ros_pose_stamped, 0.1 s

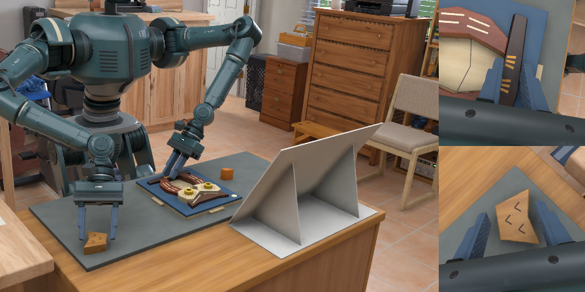R 576 -338 44, 53 -34 -78, -53 -85 1, 58. L 379 3 45, 3 -61 -79, -100 -3 -1, 22. Base. Camera 1456 -781 633, -69 63 -35, 65 76 7
right_pose: {position: {x: 0.5763, y: -0.3384, z: 0.0442}, orientation: {x: 0.907, y: -0.256, z: 0.320, w: 0.096}}
right_gripper: {position: 0.0582}
left_pose: {position: {x: 0.3793, y: 0.0026, z: 0.0448}, orientation: {x: 0.679, y: -0.659, z: 0.236, w: 0.219}}
left_gripper: {position: 0.0224}
base: {forward: 0.0000, left: 0.0000, turn_left: 0.000}

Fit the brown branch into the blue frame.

right_pose: {position: {x: 0.5764, y: -0.3384, z: 0.0444}, orientation: {x: 0.909, y: -0.256, z: 0.316, w: 0.096}}
right_gripper: {position: 0.0182}
left_pose: {position: {x: 0.3793, y: 0.0026, z: 0.0438}, orientation: {x: 0.679, y: -0.659, z: 0.236, w: 0.219}}
left_gripper: {position: 0.0324}
